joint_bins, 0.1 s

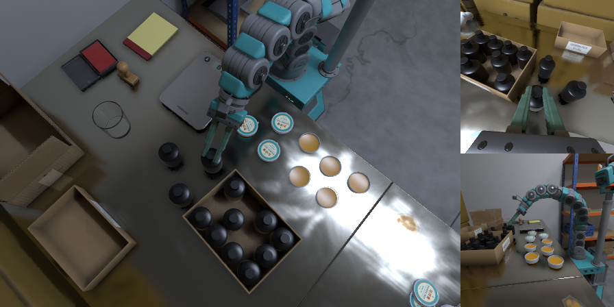R joints 20 0 -18 16 -127 -22 -20, 648 150 903, 69 17 -70, 24 -97 0, 22. Torso joints 211. Camera 793 341 1653, -23 -20 -95, -67 74 1

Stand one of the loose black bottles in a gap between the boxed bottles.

136 129 129 122 126 124 138 0 128
